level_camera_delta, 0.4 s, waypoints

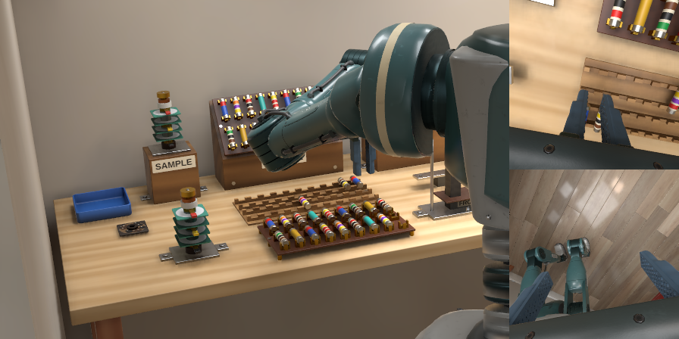R 755 359 1093, 0 100 0, 87 0 -49, 110. L 179 583 1595, 1 100 -1, -97 1 -26, 17. Base. Camera 648, -2 34 94, 100 7 0

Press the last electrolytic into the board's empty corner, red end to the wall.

R500500500 L494512554501499501500 B500500500
